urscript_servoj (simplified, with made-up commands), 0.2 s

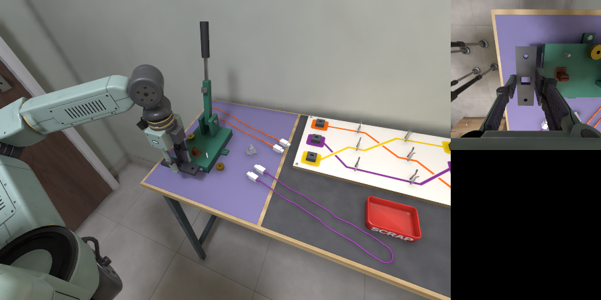R joints -62 109 69 126 63 95 -144, 574 -41 876, 1 0 -100, 97 -26 1, 33. Torso joints 530. Camera 203 -301 1328, 67 21 -71, 18 -98 -11
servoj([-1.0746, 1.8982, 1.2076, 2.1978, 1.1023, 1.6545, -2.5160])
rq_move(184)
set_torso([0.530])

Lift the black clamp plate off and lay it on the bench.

servoj([-1.0862, 1.8517, 1.2716, 2.2648, 1.1677, 1.6135, -2.5422])
rq_move(255)
